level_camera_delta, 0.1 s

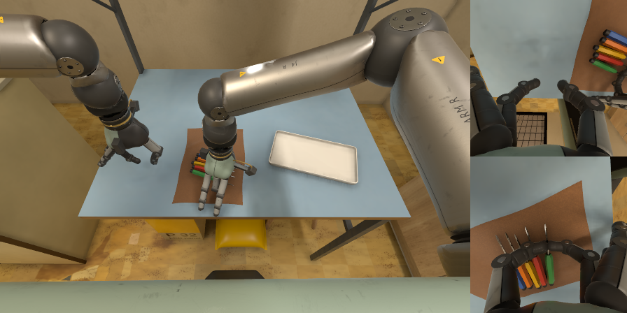R -38 571 302, -2 100 -6, -35 -6 -94, 0, tips 0 -10 129, 23 97 133, 0 5 131, -23 97 134. L -244 476 321, 1 100 0, 100 -1 -3, 28, tips 0 24 145, 23 -103 129, 0 -22 147, -23 -103 129. Base. Camera 576, 0 82 57, 100 0 0

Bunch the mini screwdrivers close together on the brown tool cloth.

R500496500t500503498i500493505m500495497r500494504 L500500500500500500501t500500500i500500500m500500499r500500500 B500500500
